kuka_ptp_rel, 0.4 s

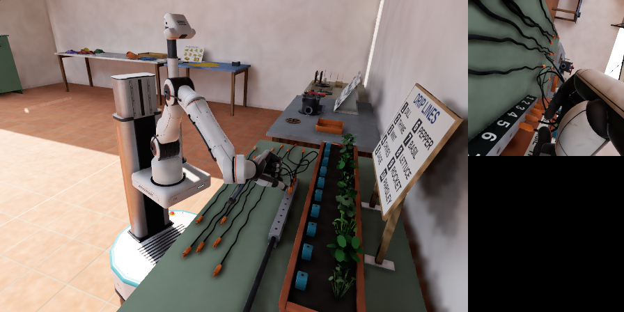R joints 13 27 92 27 112 129, 652 122 889, 55 69 -46, -78 62 0, 5, tips 24 48 154, 25 86 157, 9 62 105, -14 57 94, -30 55 84. Torso joints 306. Base. Camera 1108 -687 1420, -60 68 -43, 74 67 3

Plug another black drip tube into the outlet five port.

PTP_REL {A1 0.48, A2 4.34, A3 -16.13, A4 -23.15, A5 15.22, A6 -4.19}
